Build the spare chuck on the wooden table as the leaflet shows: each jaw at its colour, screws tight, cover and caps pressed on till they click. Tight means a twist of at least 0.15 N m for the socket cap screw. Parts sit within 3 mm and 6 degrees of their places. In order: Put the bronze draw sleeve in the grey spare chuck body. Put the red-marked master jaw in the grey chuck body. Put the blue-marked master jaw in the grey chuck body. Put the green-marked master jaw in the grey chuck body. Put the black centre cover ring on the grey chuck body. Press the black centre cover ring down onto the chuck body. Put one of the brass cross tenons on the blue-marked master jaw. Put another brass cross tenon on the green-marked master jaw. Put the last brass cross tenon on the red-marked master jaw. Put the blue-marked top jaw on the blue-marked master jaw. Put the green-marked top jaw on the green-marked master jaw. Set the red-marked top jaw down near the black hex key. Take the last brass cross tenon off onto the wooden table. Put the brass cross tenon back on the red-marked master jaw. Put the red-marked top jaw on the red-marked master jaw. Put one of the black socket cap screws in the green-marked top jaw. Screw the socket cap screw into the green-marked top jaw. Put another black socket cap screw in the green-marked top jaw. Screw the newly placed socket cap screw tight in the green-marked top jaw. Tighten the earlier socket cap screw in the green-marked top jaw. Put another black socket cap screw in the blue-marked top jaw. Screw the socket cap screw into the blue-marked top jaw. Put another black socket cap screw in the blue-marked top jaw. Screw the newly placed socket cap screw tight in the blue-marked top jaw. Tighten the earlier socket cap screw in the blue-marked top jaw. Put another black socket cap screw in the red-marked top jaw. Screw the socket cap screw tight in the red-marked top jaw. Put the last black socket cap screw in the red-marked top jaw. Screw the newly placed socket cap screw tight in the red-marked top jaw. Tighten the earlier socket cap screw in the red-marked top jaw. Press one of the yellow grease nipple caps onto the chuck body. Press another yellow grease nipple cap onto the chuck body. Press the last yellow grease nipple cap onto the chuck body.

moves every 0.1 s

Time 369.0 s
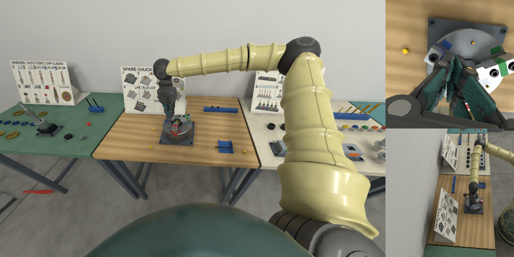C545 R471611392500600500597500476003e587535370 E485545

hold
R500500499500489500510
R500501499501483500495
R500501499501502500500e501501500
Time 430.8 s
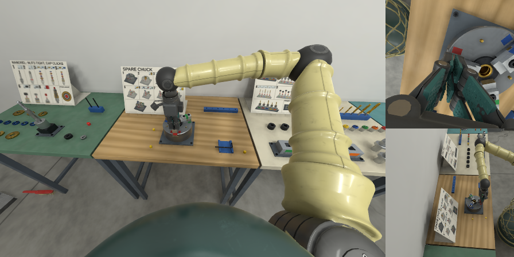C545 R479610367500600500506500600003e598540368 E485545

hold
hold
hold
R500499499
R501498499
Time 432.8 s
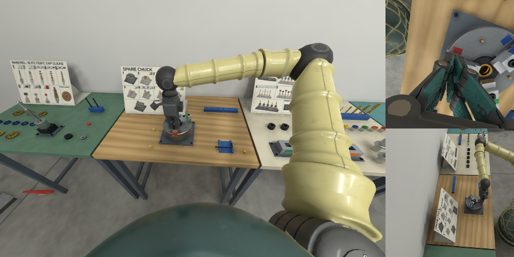C545 R479609367500600500506500600003e598539368 E485545

hold
R500499500
R499498500
R499499500
R499503500
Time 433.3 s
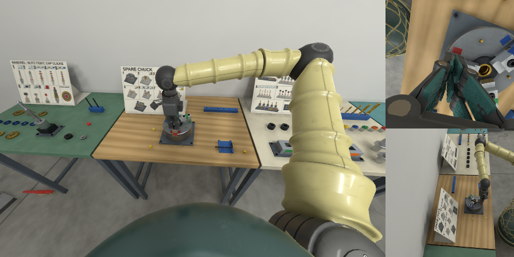C545 R479609367500600500506500600003e598539368 E485545

R499505500
R499505500
hold
R500500500
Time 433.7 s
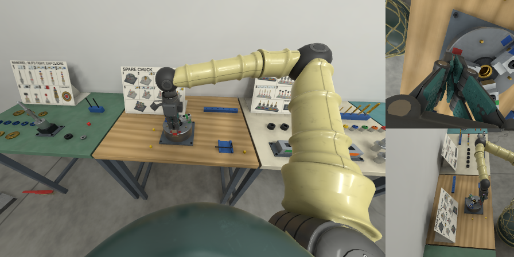C545 R479610368500600500506500600003e597539368 E485545

hold
hold
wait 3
R499498500
R499497500
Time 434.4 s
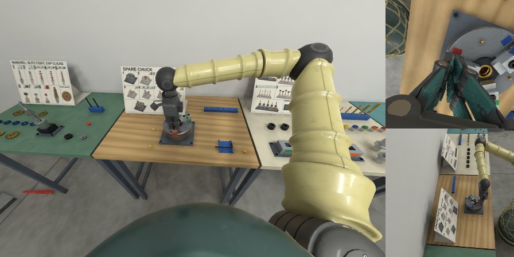C545 R479610367500600500506500600003e597539368 E485545

hold
hold
R500500499
hold
hold
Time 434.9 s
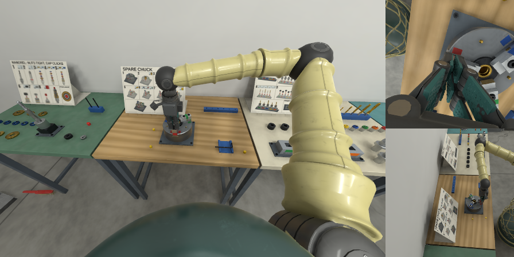C545 R479609367500600500506500600003e597538368 E485545

hold
R500499500
R500498499
R500499499
R500502499
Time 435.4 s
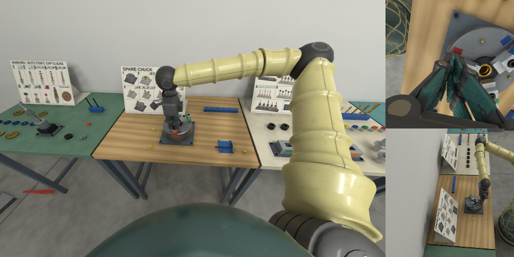C545 R479609367500600500506500600003e597538368 E485545

R500504500
R500505500
R500504499
R500500500
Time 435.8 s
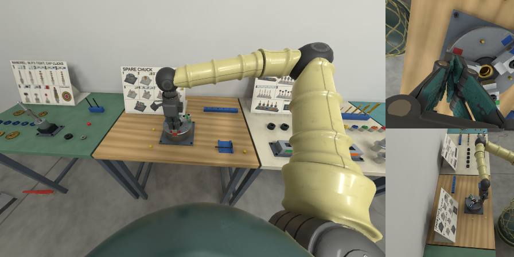C545 R479610367500600500506500600003e597538368 E485545

R500500500
hold
hold
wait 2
R499498499
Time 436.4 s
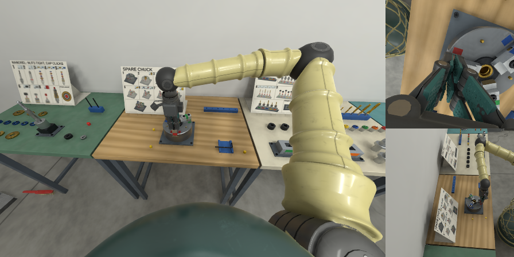C545 R479610367500600500506500600003e598538368 E485545

R499497499
hold
R500499500
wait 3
R500500500
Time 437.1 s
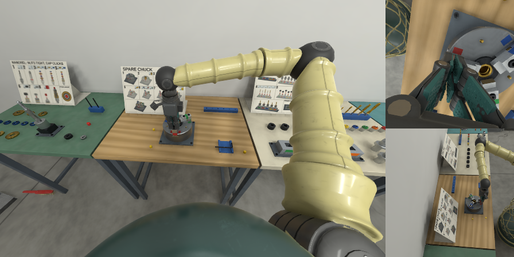C545 R479609367500600500506500600003e598538368 E485545

R500501501499500500500
R500503500
R500504500
hold
hold
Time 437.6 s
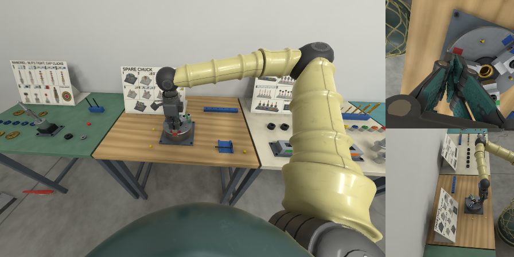C545 R479610367500600499506501600003e598538368 E485545

R500501500500517500500e500498499
R500501501501535500500
R500500501501541500500e498490497
R500500501500535500510
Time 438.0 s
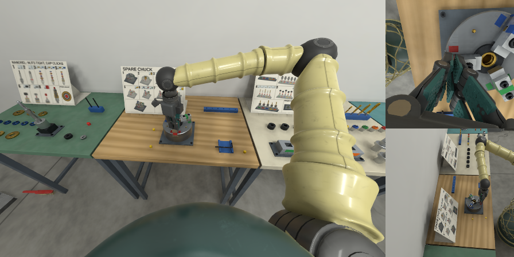C544 R479610368500600500545500589003e597535367 E485545

R500500501500502500505e500500500
R500500501500467500500e501509503
R500501500500451500500e501513504
R499500500500447500500e501513504
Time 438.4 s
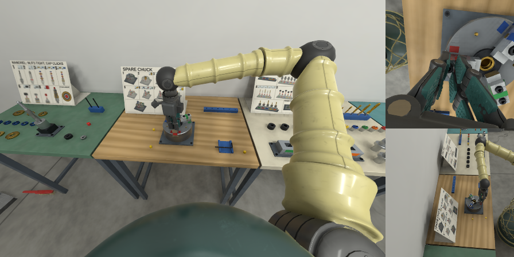C545 R479610368500600500517500599011e598538367 E485545

R500500499500447500500e501512503
R500500500501449499489e501513504
R499500500501480500500
R500500500500521500500
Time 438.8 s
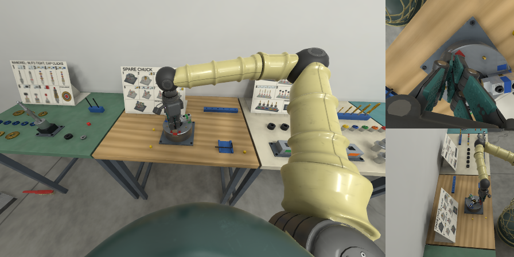C545 R479610368500600500458500591004e598542369 E485545

R500500500500546500500e499489497
R500500500500552500500
R500500500500553500500e499487496
R500500500500552500500e499490497
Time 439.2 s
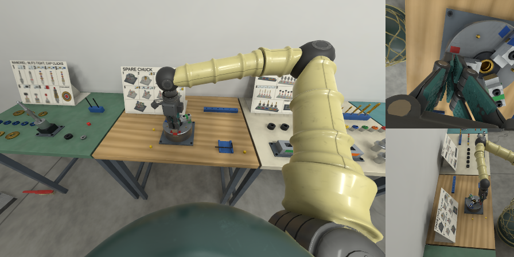C545 R479610368500600500519500598003e597536367 E485545

R500500500500532500510
R500500500500491500505
R500500500500460500500e502508502
R499501500500449500500e502514504
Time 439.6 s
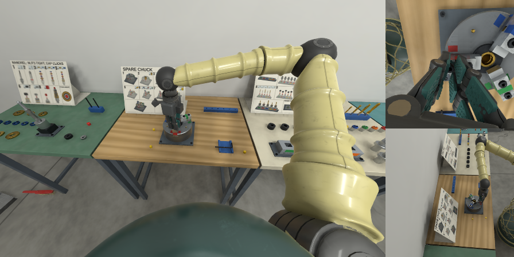C545 R479610368500600500528500596011e597536367 E485545

R499500500500447500500e502514504
R500499499500447500500e501512503
R500500499500458500489
R500500500500496500500e500500500
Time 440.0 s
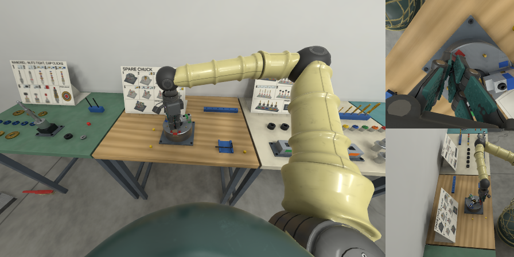C545 R479610368500600500456500590005e598541369 E485545

R500501500500533500500e499495499
R500501500500550500500e498492498
R500501500500553500500
R500501500500553500500e498487496
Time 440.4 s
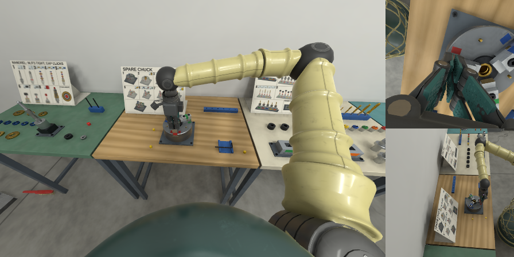C545 R479610368500600500517500599003e597537368 E485545

R500501500500550500510
R500501500500516500505e499497499
R500501500500475500500e501509503
R499500500500453500500e501513504
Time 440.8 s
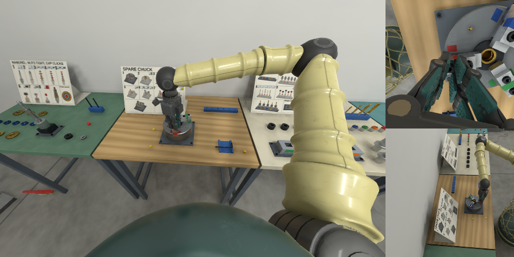C545 R479610368500600500539500592011e598536367 E485545

R499500500500448500500e501512504
R499500499500448500500e500513504
R500500500501448499500e501513504
R500500500501471500489
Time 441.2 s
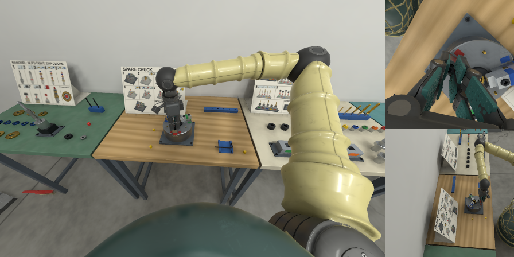C545 R479610368500600500462500593011e598542369 E485545

R500500500500513500500
R500499500500542500500e499489497
R500500499500552500500
R500500500500553500500e499489497
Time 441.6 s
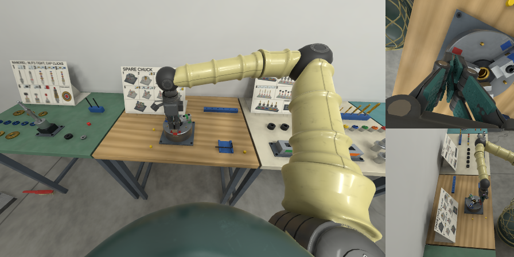C545 R479610368500600500506500600003e598538368 E485545

R500500500500552500500
R500500500500539500510
R500500499500500500505e501501500
R500500499500464500500e502514504
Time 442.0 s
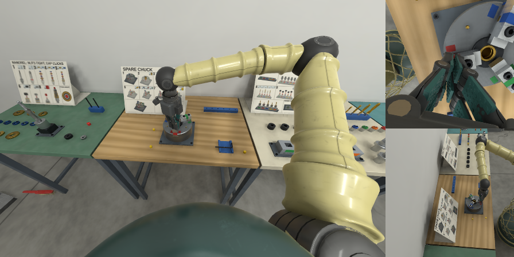C544 R479610368500600500549500587003e597535367 E485545

R500500500500449500500
R500500500500447500500e501512503
R499501500500447500500e501514504
R500501500500453500489
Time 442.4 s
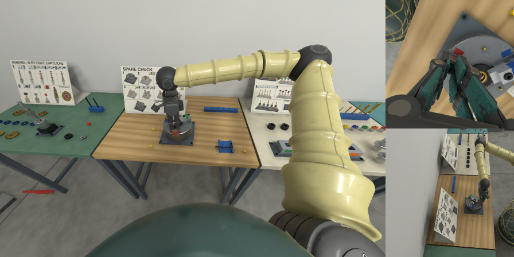C545 R479610368500600500473500596011e598541369 E485545

R500500500500488500500e499503501
R500500499500528500500
R500500499500548500500e499490497
R500500499500553500500e498490497
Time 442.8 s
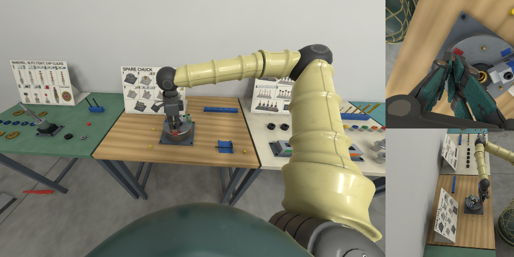C545 R479610368500600500483500599006e598539368 E485545

R500500500500553500500
R500500500500552500510e498487496
R500500500500524500504
R500500500500482500500e500506502
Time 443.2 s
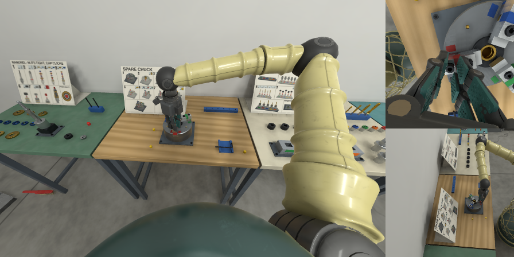C544 R479610368500600500555500584016e597535367 E485545

R499500500500456500500e501511504
R499501500500448499500e501514505
R499500500500447500500
R500500500500448500500e501512503
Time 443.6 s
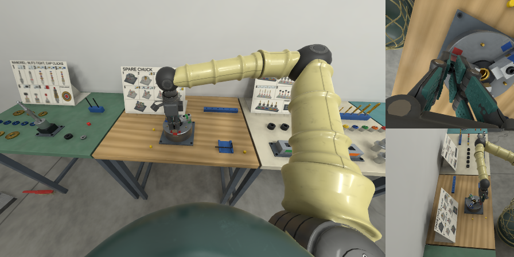C545 R479610368500600500484500599010e598540368 E485545

R500499500501465500490
R500500499500505500500
R500500499500538500500e499492498
R500500500500551500500
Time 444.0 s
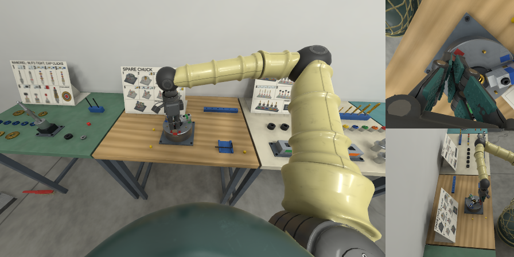C545 R479610368500600500482500598004e598540368 E485545

R500500500500552500500e498489497
R500500500500552500500
R500500500500549500500e498490497
R500500500500531500500
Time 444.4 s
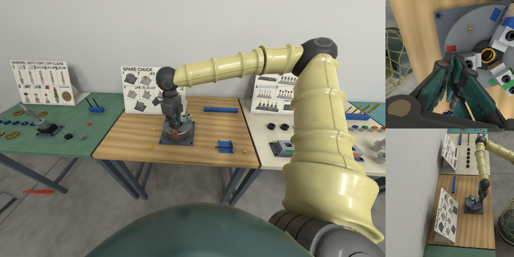C545 R479610368500600500556500583003e597535367 E485545

hold
hold
R500500499500500500500
hold
R500500499500496500510
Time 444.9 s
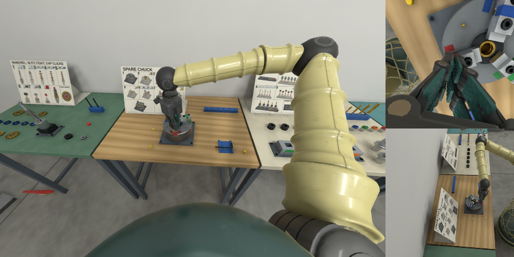C545 R479610368500600500563500577003e597534367 E485545

R499500499500478500505
R499501499500459500500e501511503
R500501500500450500500e502515504
R500501500500448500500e502514504
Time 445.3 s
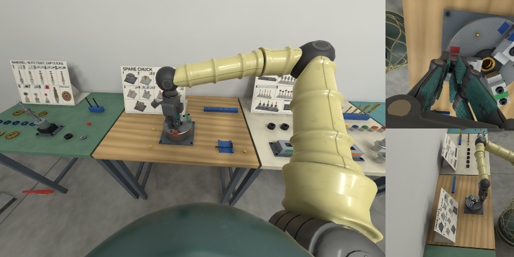C545 R479610368500600500517500599011e598538368 E485545

R499500500500447500500e501512504
R500500499500449499489e501513504
R500499500500480500500
R500501500500521500500
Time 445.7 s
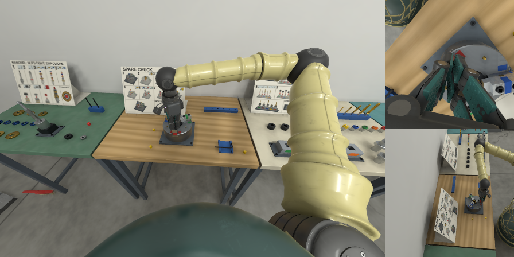C545 R479610368500600500458500591003e598542369 E485545

R500501500500545500500e499489497
R500501500500552500500e499490497
R500501500500553500500e498489497
R500501500500553500500e498487496
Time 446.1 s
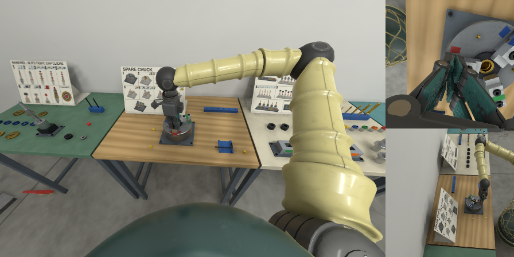C545 R479610368500600500529500596003e597537368 E485545

R499501500500532500510
R500500500500491500505e500503501
R500501500500459500500e501510503
R500500500500448500500e501514504
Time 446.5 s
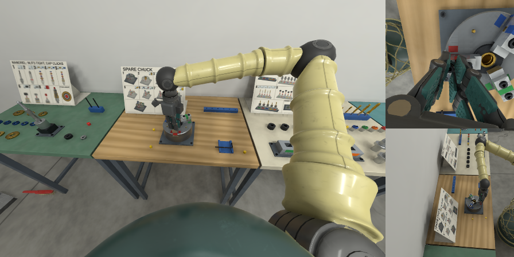C545 R479610368500600500528500596011e598537367 E485545

R499499499501447500500
R499500500501448500500e502511503
R500500500500458500489
R500500500500496500500e500503501
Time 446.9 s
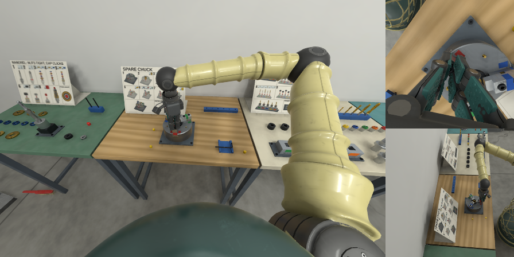C545 R479610368500600500456500590005e598541369 E485545

R500501500500534500500e499495499
R499500499500550500500e498489497
R499500499500553500500e498488497
R500500500500552500500
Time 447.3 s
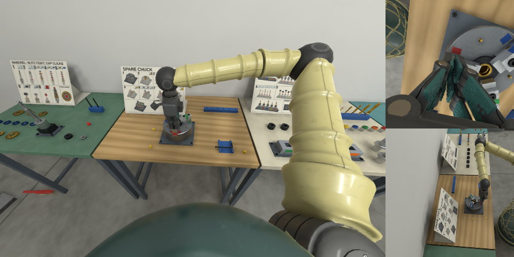C545 R479610368500600500518500598003e597538368 E485545

R500500500500549500510e499487496
R500500500500517500505
R500501500500475500500e501508502
R499500500500452500500e502513504
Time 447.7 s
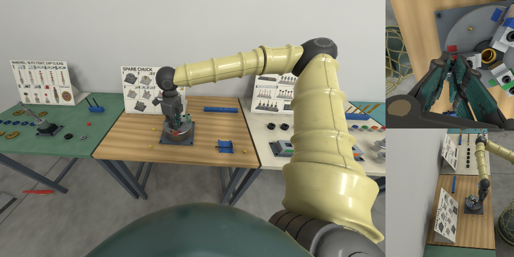C545 R479610368500600500539500592011e597536367 E485545

R499500500500448500500e501514504
R499499500500448500500e500513504
R500500499500448499500
R500500500500471500489
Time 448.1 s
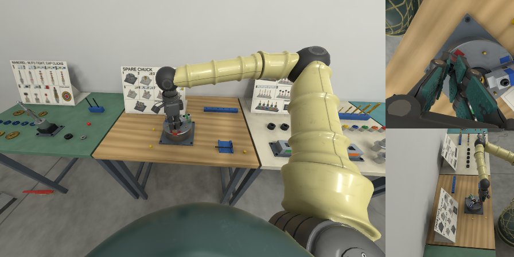C545 R479610368500600500462500592011e598541369 E485545

R500501500500513500500e501500500
R500500500500542500500
R500500500500552500500e499489497
R500500500500553500500e499490497
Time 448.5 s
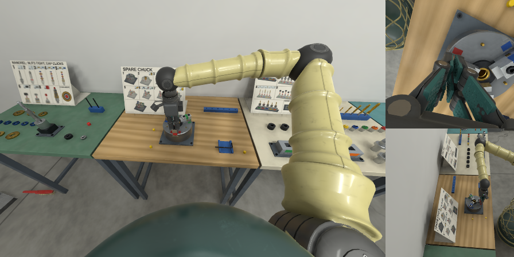C545 R479610368500600500505500600003e598539368 E485545

R500500500500553500500e499488496
R500500500500539500510
R500500500500499500505e500501500
R500500500500464500500e501510503
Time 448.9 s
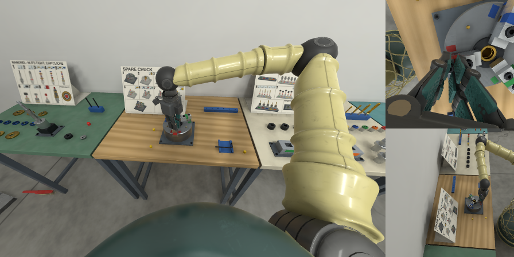C544 R479610368500600500548500588012e597536367 E485545

R500501500500450500500e501513504
R499500499501448500500e501513504
R499500499501448500500
R500500500500452500489e501509502
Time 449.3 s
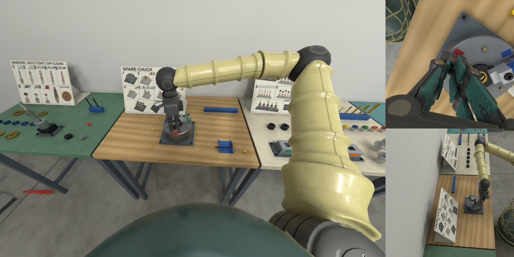C545 R479610368500600500473500596011e598541369 E485545

R500499500500487500500e500504501
R500500500500528500500e499496499
R500500500500548500500e499490497
R500500500500552500500e498489497
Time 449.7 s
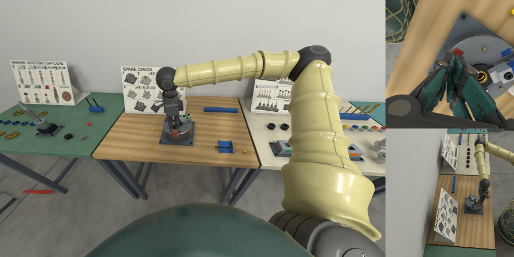C545 R479610368500600500494500600003e598540368 E485545

R500500500500552500500
R500500500500552500510e498487496
R499500500500525500505
R500501500500482500500e501506502
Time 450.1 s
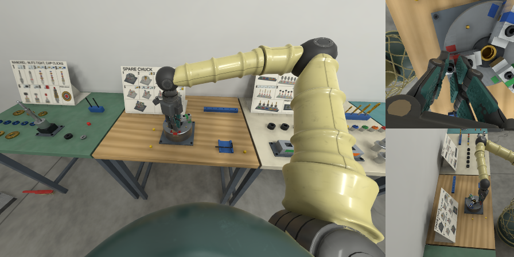C545 R479610368500600500554500584014e597535367 E485545

R500501500500456500500e502510503
R500500499500449500500e501514504
R499499499500447500500
R499500500500447500500e501511503
